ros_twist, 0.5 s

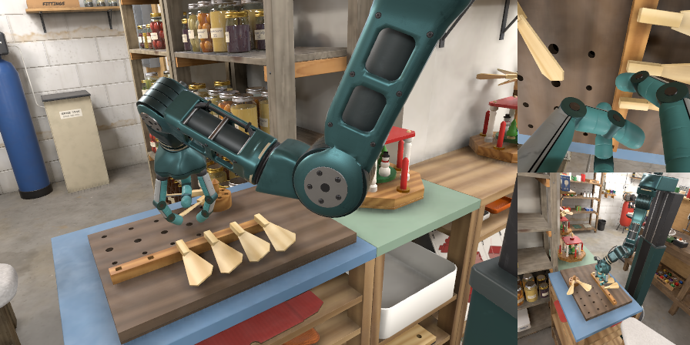R 430 239 891, 9 -3 -100, -97 22 -9, 35, tips 0 29 107, 20 12 153, -21 12 152. Base. Camera -216 317 1213, 88 -30 -36, -35 -94 -6

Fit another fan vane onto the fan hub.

twist: {linear: {x: -0.089, y: 0.039, z: -0.017}, angular: {x: 0.01, y: -0.07, z: 0.62}}
gripper: {position: 0.034}
thumb: {thumb_x: 0.000, thumb_y: 0.000, thumb_z: 0.000}
index: {index_x: 0.000, index_y: 0.000, index_z: 0.000}
middle: {middle_x: 0.000, middle_y: 0.000, middle_z: 0.000}
cmd_vel: {linear: {x: 0.000, y: 0.000}, angular: {z: 0.000}}
